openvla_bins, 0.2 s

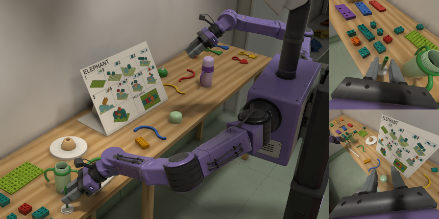R 109 -244 1946, -76 64 12, -31 -51 80, 38. L -329 289 1524, -79 58 20, -18 -52 83, 31. Base. Camera 1120, 4 -85 -52

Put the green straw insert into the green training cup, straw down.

128 128 128 128 128 128 104 128 128 128 127 128 128 22 128 128 128
